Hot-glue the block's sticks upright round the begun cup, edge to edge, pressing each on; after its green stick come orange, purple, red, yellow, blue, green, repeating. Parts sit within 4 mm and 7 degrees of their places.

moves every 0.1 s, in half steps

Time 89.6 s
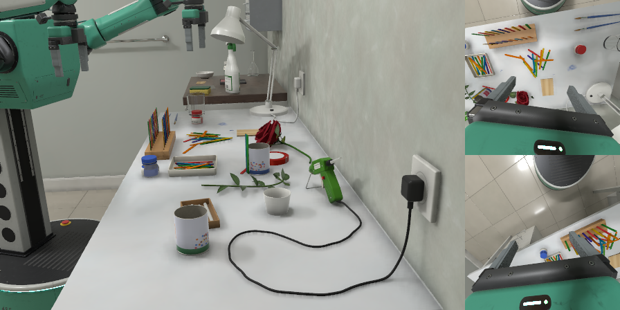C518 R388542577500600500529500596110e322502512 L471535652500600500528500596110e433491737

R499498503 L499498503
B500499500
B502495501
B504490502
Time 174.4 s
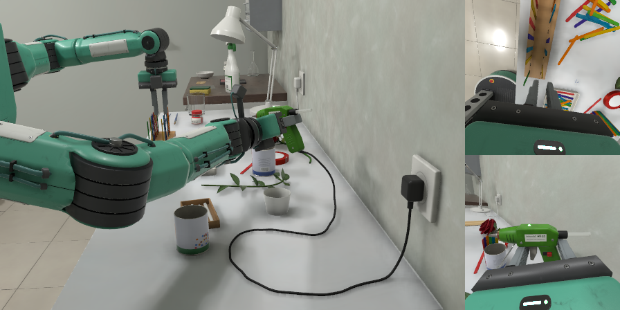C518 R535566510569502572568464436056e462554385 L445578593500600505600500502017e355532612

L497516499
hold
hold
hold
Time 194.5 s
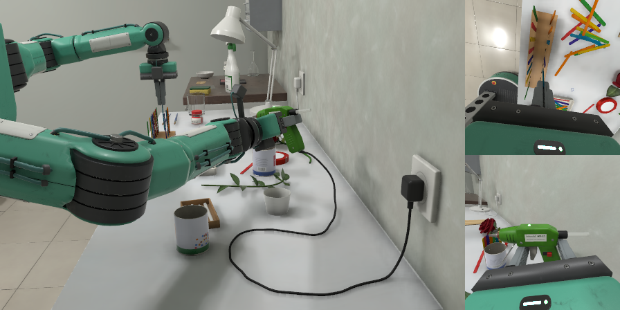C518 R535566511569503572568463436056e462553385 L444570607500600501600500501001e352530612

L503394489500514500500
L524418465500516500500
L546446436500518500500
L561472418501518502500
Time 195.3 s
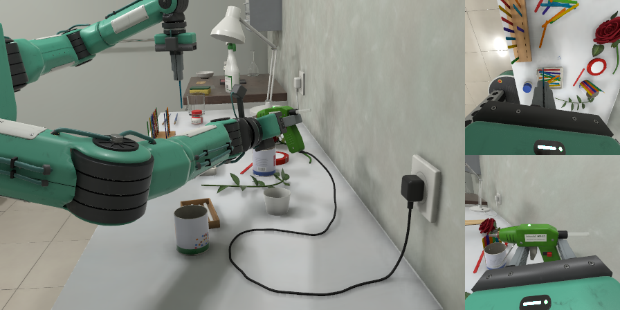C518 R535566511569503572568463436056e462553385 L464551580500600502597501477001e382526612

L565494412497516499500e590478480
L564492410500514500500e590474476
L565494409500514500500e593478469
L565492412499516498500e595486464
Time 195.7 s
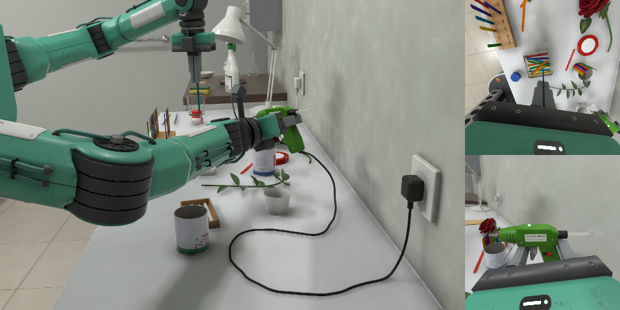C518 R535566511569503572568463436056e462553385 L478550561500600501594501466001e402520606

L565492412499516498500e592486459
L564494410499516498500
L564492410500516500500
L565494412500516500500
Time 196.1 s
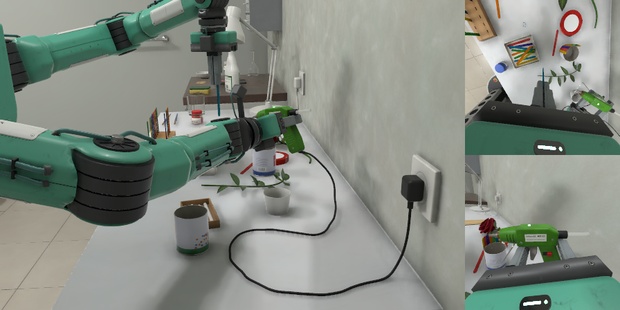C518 R535566511569503572568463436056e462553385 L493549542500600501589501455001e421517596

L563494413499514498500
L557494426499512498500
L548494443499512498500
L537496460499508498500
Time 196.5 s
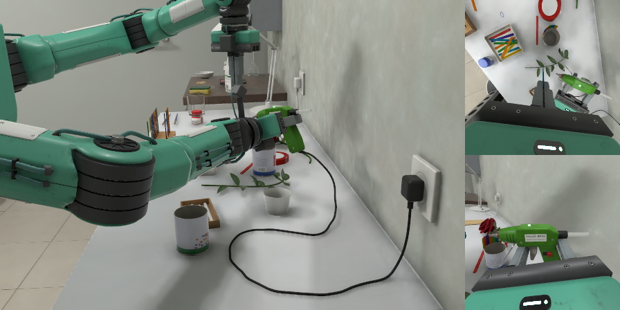C518 R535566511569503572568463436056e462553385 L506548526500600500584500446001e436515583

L525498476500506500500e526494473
L512498489e513492486
L501496495
hold
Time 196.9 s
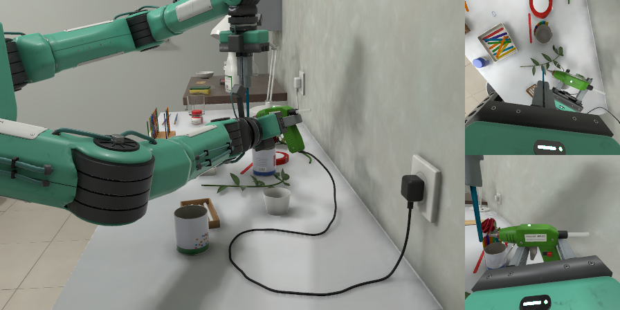C518 R535566511569503572568463436056e462553385 L509548522500600500583500444001e439514580

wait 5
L497498499
hold
hold
hold
L506502494
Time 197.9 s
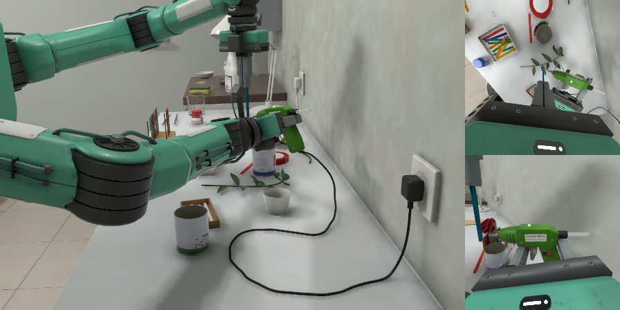C518 R535566511569503572568463436056e462553385 L509548523500600500583500444001e439514580

L513506490501500497500
L511510491
L504508495
hold
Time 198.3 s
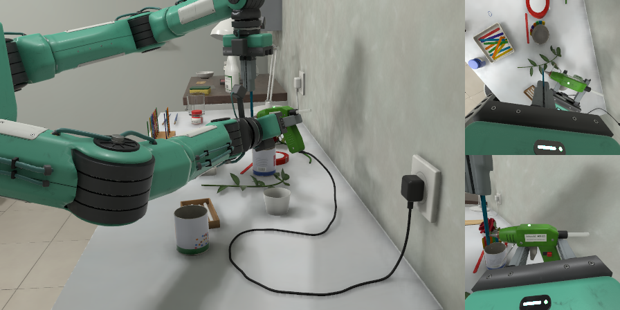C518 R535566511569503572568463436056e462553385 L512550521501600501583500444001e441515579

L498498497
R496496498502500499490
hold
R497498499
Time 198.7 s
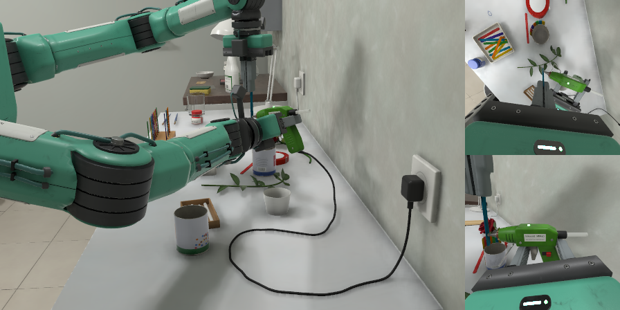C518 R535566510569502572568463436053e462554385 L512551521501600501583500444001e441515579

hold
R497496499500500500503 L497500499
L498508497
L498518497
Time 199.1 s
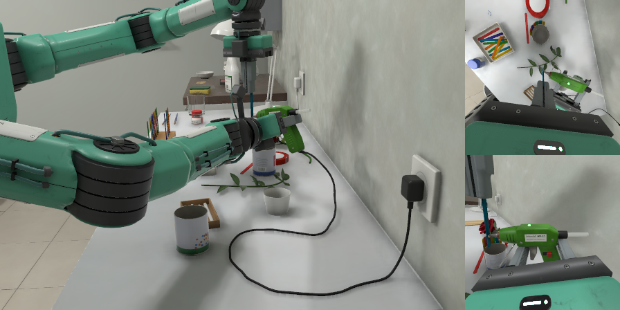C518 R535566511569502572568463436056e462553385 L512551521501600500583500444001e441515579

L497526499
L497528499
L499524498
L498518497
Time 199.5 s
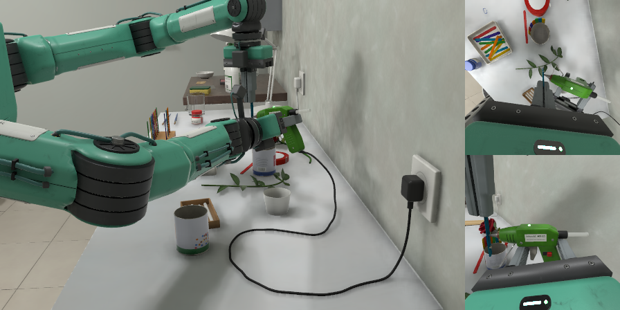C518 R535566511569502572568463436056e462553385 L512558521501600500583500444001e441518580

L496510498
hold
hold
R498498497500500500490
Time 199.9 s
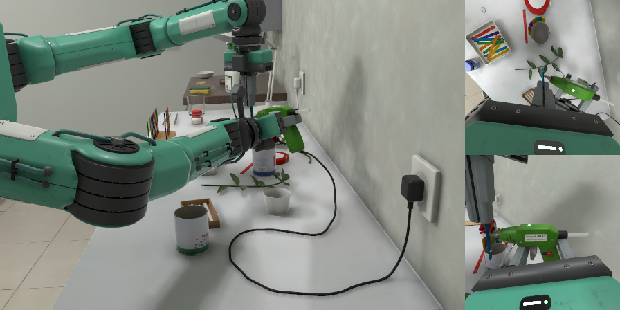C518 R535566511569502572568463436056e462553385 L512559521501600500583500444001e440519580

hold
hold
R497496499
R497496499500500500503
L499500498
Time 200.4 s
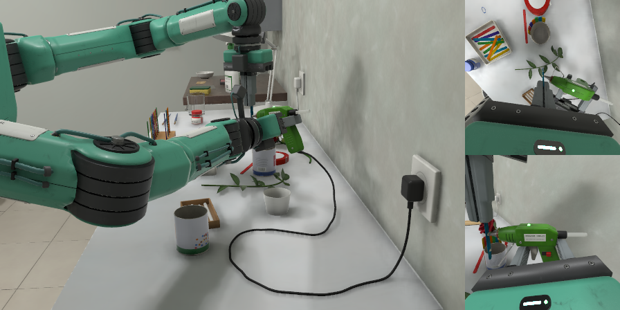C518 R535566511569503572568463436056e462553385 L512559521501600500583500444001e440519580

L496504500
L485506513500498500500
L475502533500494500500
L476496562500486500500
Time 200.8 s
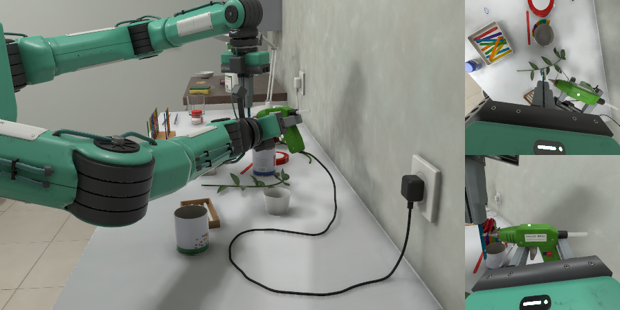C518 R535566511569503572568463436056e462553385 L509560525501600500584500446001e437520583

L483498586500476500500e459498537
L487518593500470500500
L489542580500468500500
L495570547500468500500
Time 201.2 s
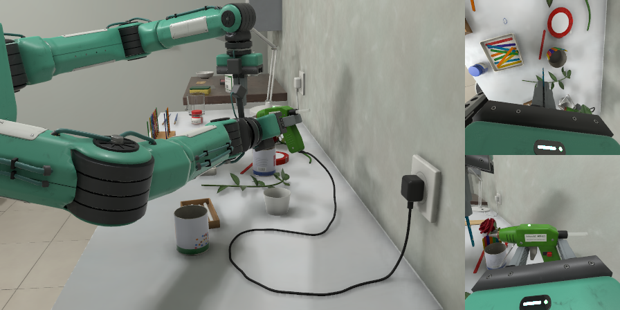C518 R535566511569503572568463436056e462553385 L507565544501600500593500464001e428522592

L502586515500474500500
L508582498500484500500
L513564495
L513544495500498500500
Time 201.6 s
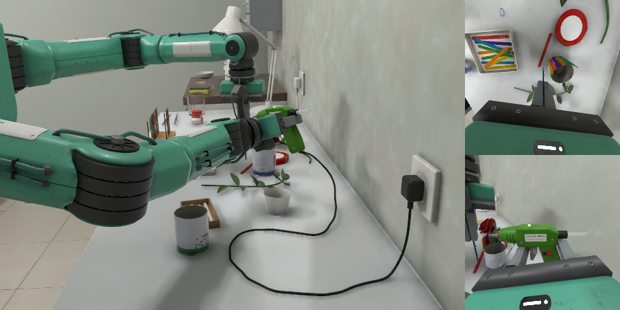C518 R535566510569503572568463436056e462553385 L508581546500600500597500477001e427529592

L511530496e516506488
L507514496
L502502499
hold
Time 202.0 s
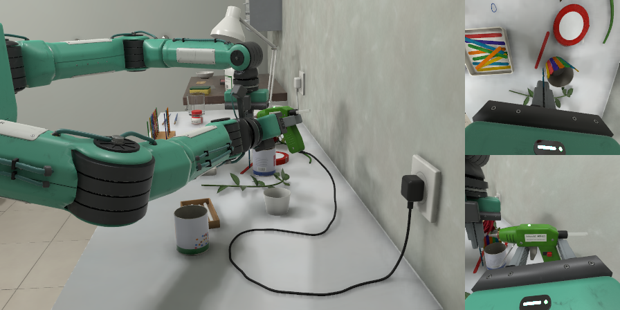C518 R535566511569503572568463436056e462553385 L511587545500600500597500477001e429530591

hold
hold
L502496499500516500500
L505496501500530500500
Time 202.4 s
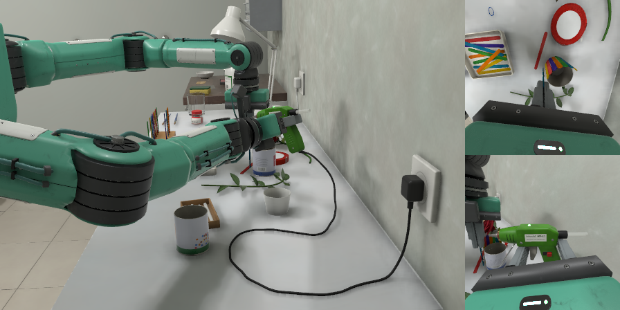C518 R535566511569503572568463436055e462553385 L511587546500600500596500473001e429530591

L505498501500524500500
L504500500502512499500
L503502501502508499500
L499504503500510500500
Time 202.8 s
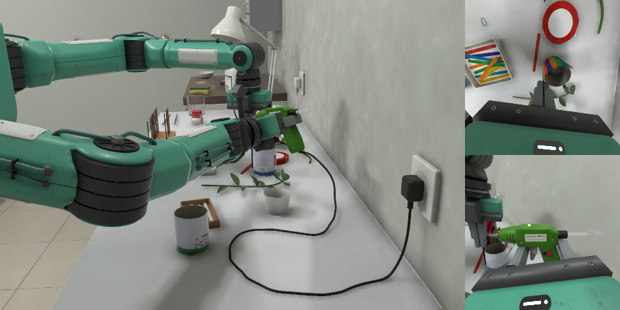C518 R535566511569503572568463436055e462553385 L512587546500600500592500460001e430530590

L498506504500508500500
L499506503
L500506500500496500500
L499506498500490500500
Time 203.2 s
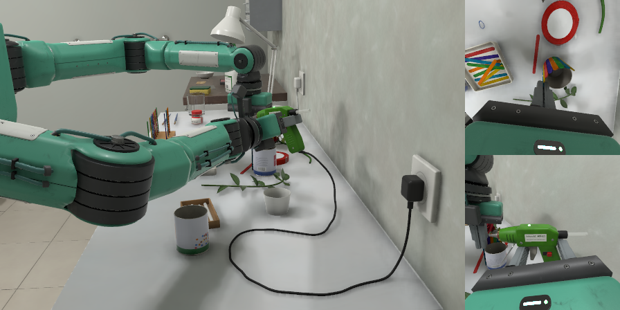C518 R535566511569503572568463436056e462553385 L513589547500600500591500459001e430531590

L499506498500484500500
L502504499500482500500
L502502499500482500500
L501500497500484500500
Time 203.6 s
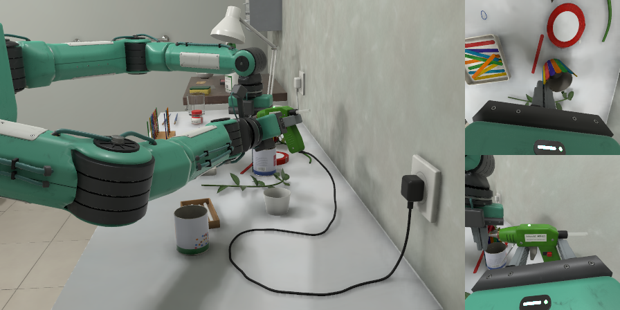C518 R535566511569503572568463436056e462553385 L513591547500600500596500471001e430532590

hold
L499498498502498499529
hold
hold
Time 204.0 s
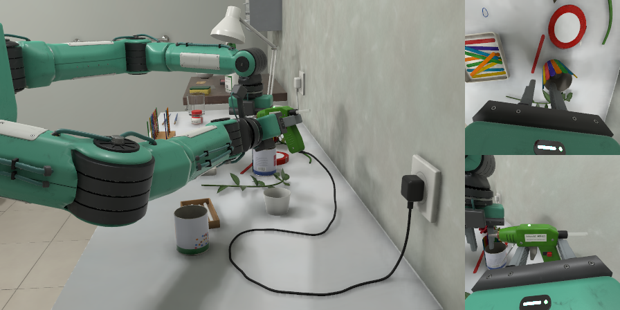C518 R535566511569503572568463436056e462553385 L513591547500600501596500474030e430532590

hold
L499498498
L502504503499496498500
L502514508
L502530508500496500500
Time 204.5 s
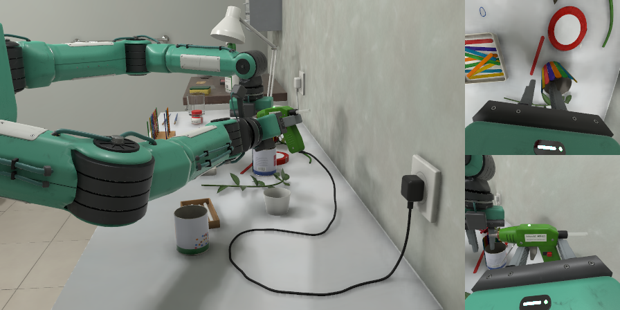C518 R535566511569503572568463436056e462553385 L514594549500600500597500476030e430532590

L500544504
L500538500e509508492
L499524498e506504494
L499508498
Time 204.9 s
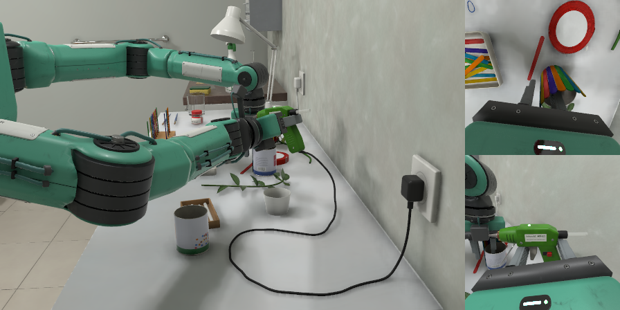C518 R535566511569503572568463436056e462553385 L515601549500600500597500477030e431534589

hold
hold
L497496499500500500477
hold
hold
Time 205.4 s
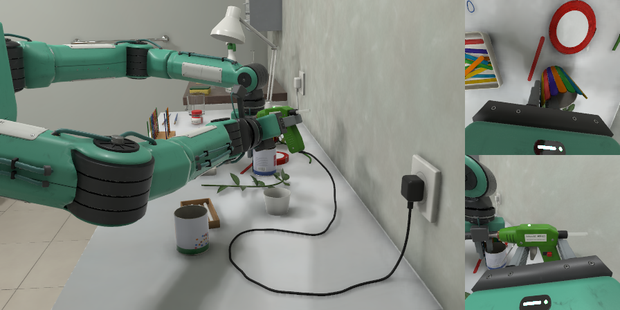C518 R535566511569503572568463436056e462553385 L514601549500600500597500477006e431535590

hold
hold
L497498499500506500500
L498498501500514500500
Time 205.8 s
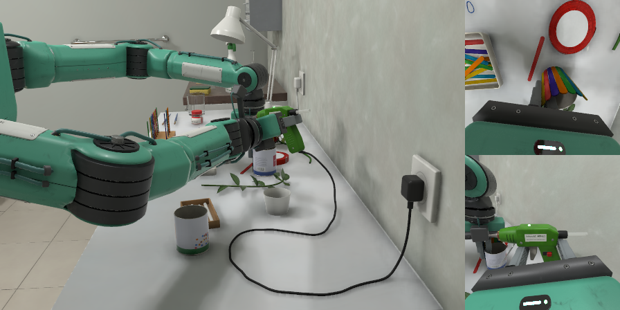C518 R535566511569503572568463436056e462553385 L514601549500600500597500475006e431535590

L499498503500516500500
L497498502500516500500
L497498502502518499500
L498498501502516499500
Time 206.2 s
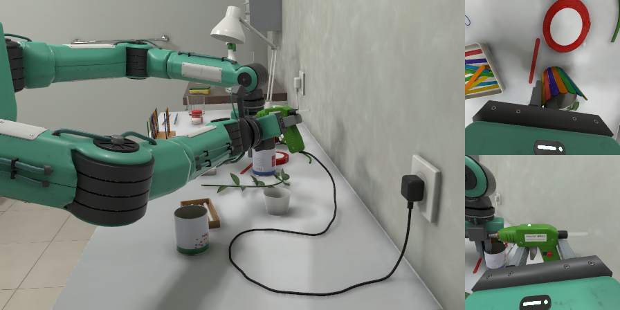C518 R535566511569503572568463436056e462553385 L514601550500600500593500463006e430535590

L498498501500510500500
hold
hold
hold
L498498497500500500514
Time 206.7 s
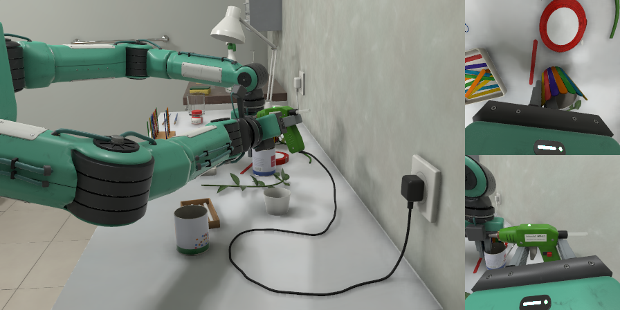C518 R535566511569503572568463436056e462553385 L514601550500600500591500459006e430535590

hold
hold
L497496499
L497488499
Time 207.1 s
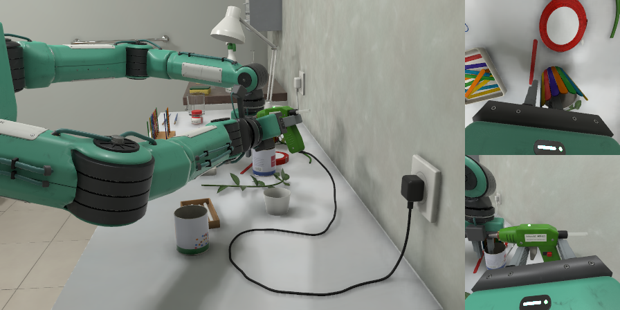C518 R535566511569503572568463436056e462553385 L514601550500600500591500459020e430535590

L499476498
L499456498
L499430498
L496408498502496499500e504464500
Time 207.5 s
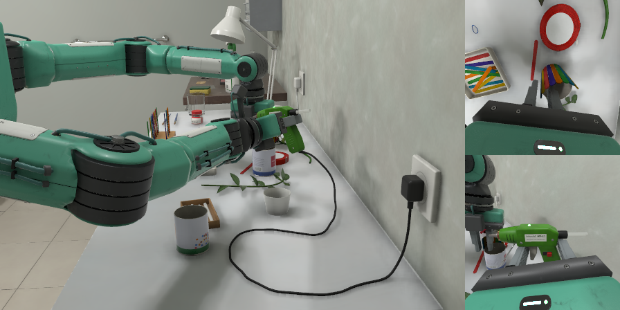C518 R535566511569503572568463436056e462553385 L515593550500600500591500459020e430532590

L495396499502492499500
L476410507502488499500
L444440523503486501500
L417470536503486501497
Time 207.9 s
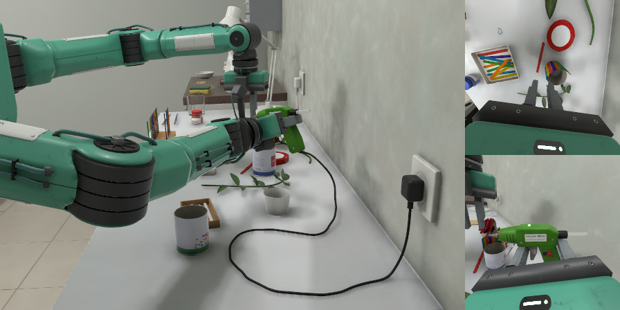C518 R535566510569503572568463436056e462553385 L509575553501600502594500466020e425526594

L405488539500486500500
L400496539500486500500
L400498539503488501500e411500542
L401498541503488501500e408496537
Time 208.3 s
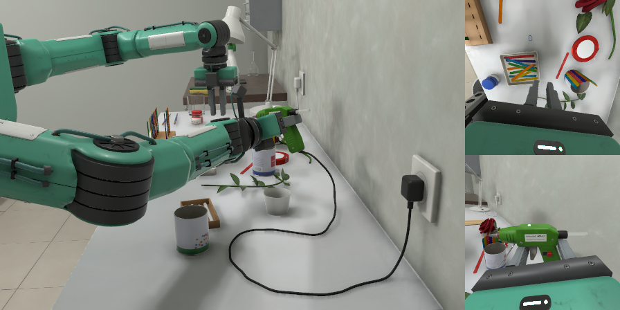C518 R535566511569503572568463436056e462553385 L488573562501600503597500476017e406526605

L401498541501488502500
L400500539501488502500
L401500541502488499500
L401498541503486501500
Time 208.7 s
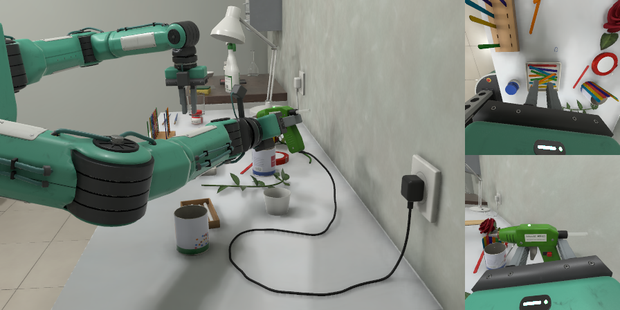C518 R535566511569503572568463436056e462553385 L467573572501600504599499485017e384527612

L400498539501486502500
L400498539501488502500
L401498541503488501500
L411506538503488501500
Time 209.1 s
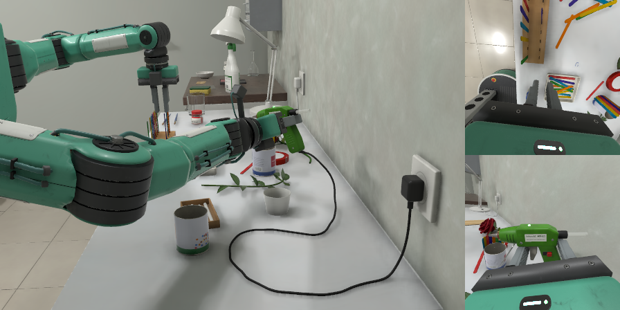C518 R535566511569503572568463436056e462553385 L446573581501600506600500495017e360529613

L425522530502488499500e416508486
L449530520500490500500e445508488
L477530509501494502500
L496522500501496502500
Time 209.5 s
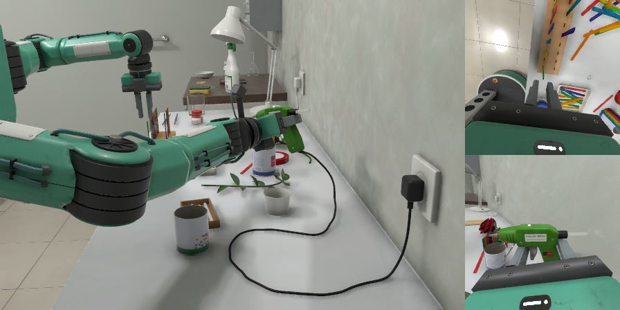C518 R535566511569503572568463436056e462553385 L435578586500600506600500502017e346530611

hold
hold
hold
hold
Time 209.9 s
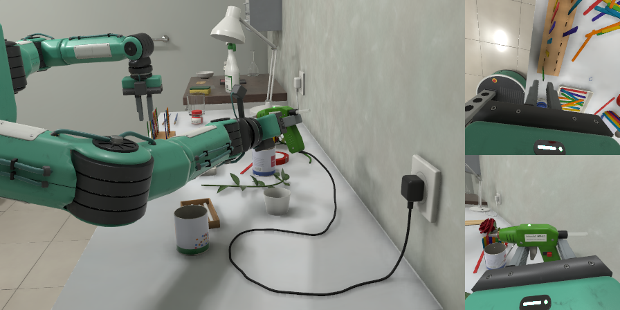C518 R535566511569503572568463436056e462553385 L435581586500600506600500503017e346530611

hold
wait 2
L497514499
L497530499499500498500
L500536500497500499500
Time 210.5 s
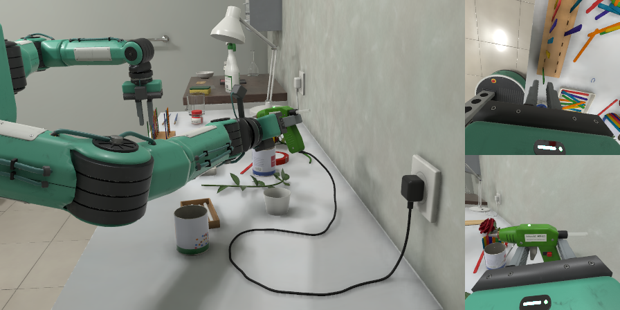C518 R535566511569503572568463436056e462553385 L435585586500600506600500503017e346530611

L500532500
L499520498
hold
hold
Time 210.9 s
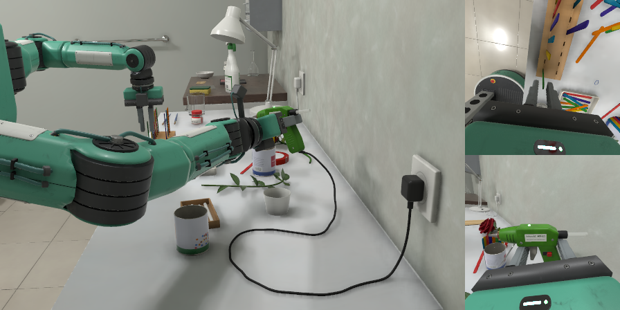C518 R535566511569503572568463436056e462553385 L435589586500600505600500503017e346529611

L497496499500500500483
hold
hold
hold
L499498498499500498500
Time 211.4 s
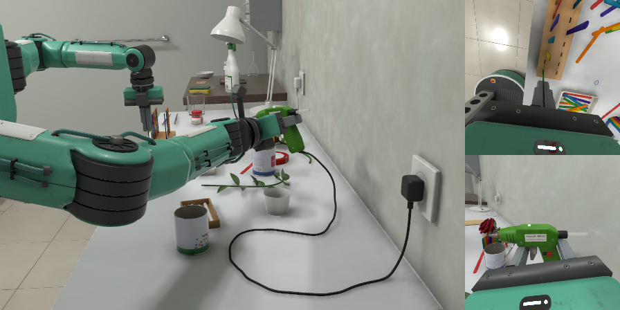C518 R535566511569503572568463436056e462553385 L435589587500600505600500503001e346529611

L497494499497500499500
L498484501495500499500
L498462501
L497436499e503508498
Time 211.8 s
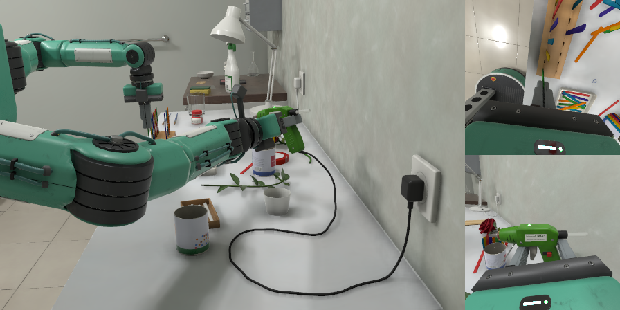C518 R535566511569503572568463436056e462553385 L435585587500600502600500503001e345529611

L498412497500502500500e511510503
L498394497500506500500e521506504
L500388496498510501500e532502507
L507392489498516501500
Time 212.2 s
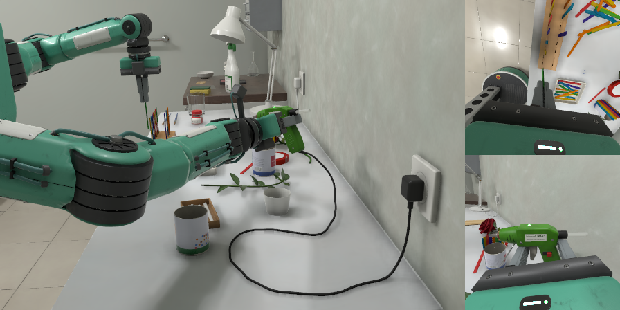C518 R535566511569503572568463436056e462553385 L435564587501600502600499499001e348531611

L534420467500518500500
L562450443500520500500
L580476431501520502500
L584488426501518502500
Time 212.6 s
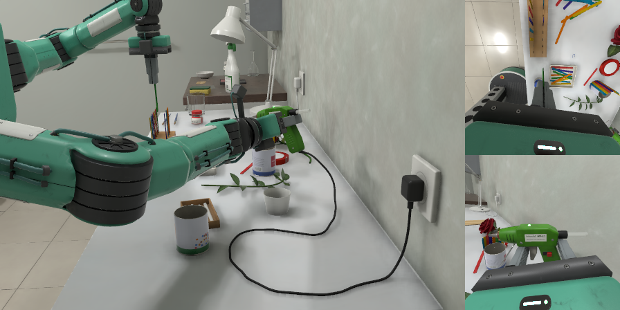C518 R535566511569503572568463436056e462553385 L444552578501600501599500486001e367528613

L583492424500516500500
L583492424499516498500
L583494424499516498500e613482476
L583494424500518500500e609476469
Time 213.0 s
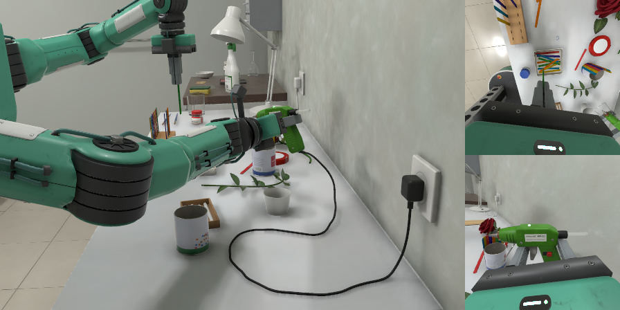C518 R535566511569503572568463436056e462553385 L466550560500600501596500472001e393524609

L584492426499518498500e605482465
L584490426499516498500e606486455
L583494424500516500500
L584492426499518498500
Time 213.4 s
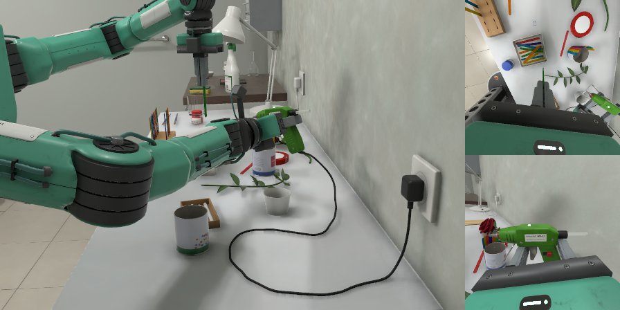C518 R535566511569503572568463436056e462554385 L484550544500600501592501460001e415520600

L584490426499518498500
L581492428499516498500
L573494435499514498500
L560496447499512498500
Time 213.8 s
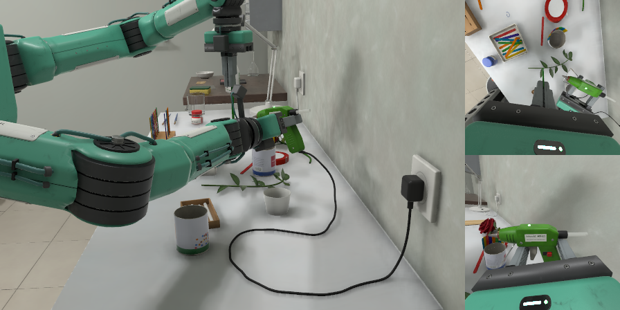C518 R535566510569503572568463436056e462553385 L502548528500600500586500449001e434518586

L544496463501510497500
L530496476501506497500e526494473
L515496489e516492484
L502498496
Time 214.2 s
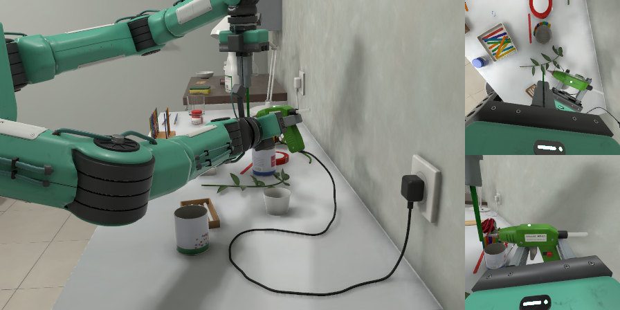C518 R535566511569503572568463436056e462553385 L510548523500600500583500444001e440517580

hold
hold
hold
L506500494
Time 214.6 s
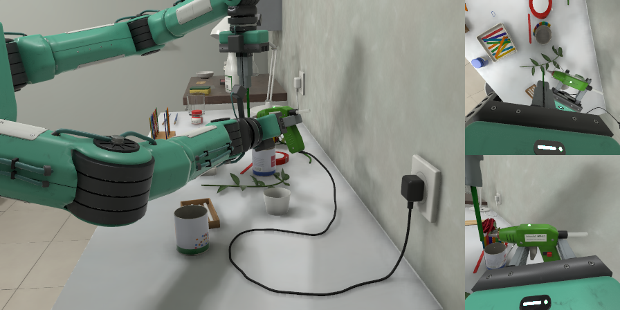C518 R535566511569503572568463436056e462553385 L510548523501600500583499445001e440517580

L511504491500502500500
L508510491
L503510494
hold
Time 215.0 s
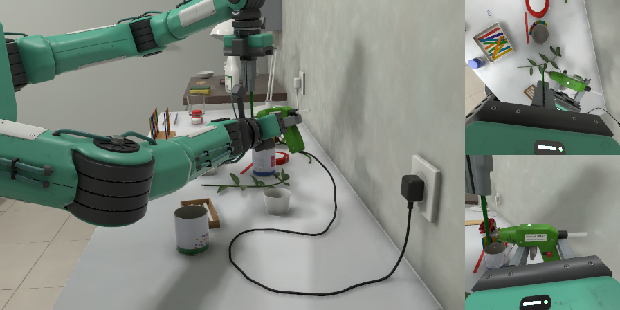C518 R535566511569503572568463436056e462553385 L512550521500600500583500444001e441518579

hold
R496496498500500500490
hold
hold
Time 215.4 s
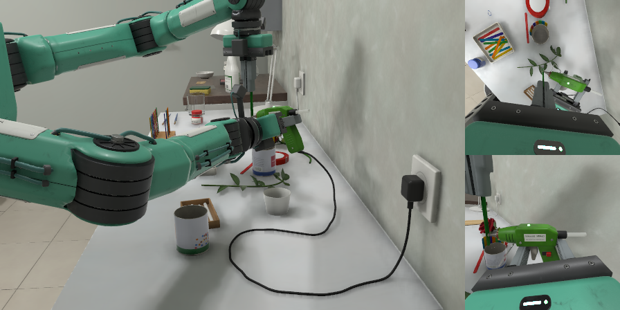C518 R535566510569503572568463436052e462553385 L512550521500600500583500444001e441518579

hold
R497496499502500499503 L499500498
L498508497
L498518497
L497524499
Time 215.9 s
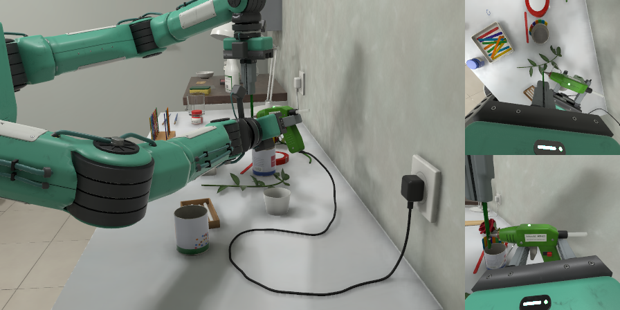C518 R535566511569502572568464436056e462554385 L512552521500600500583500444001e441519579

L497528499
L499524498
L498518497
L496508498
